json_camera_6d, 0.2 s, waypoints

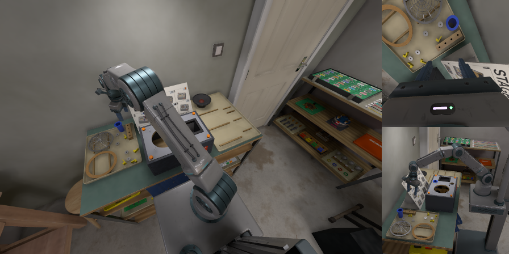R -400 -75 759, -13 61 78, 5 -78 62, 66. Base. Camera 1599, 0 -64 -77
{"arm": {"position": [-0.400, -0.075, 0.759], "rotation": [-0.990, -0.117, -0.074, 0.046, -0.784, 0.619], "gripper": 0.066}, "base": [0.000, 0.000, 0.000]}

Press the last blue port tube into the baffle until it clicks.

{"arm": {"position": [-0.446, -0.059, 0.791], "rotation": [-0.985, -0.159, -0.073, 0.082, -0.786, 0.612], "gripper": 0.066}, "base": [0.000, 0.000, 0.000]}
